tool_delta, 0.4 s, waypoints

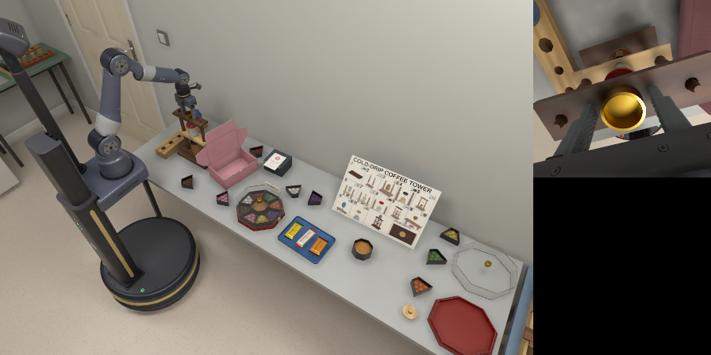R -455 1169 1561, 0 100 0, 80 -1 -61, 65. Base. Camera 1476, -3 73 68, 100 4 0

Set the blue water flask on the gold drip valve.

R505499454
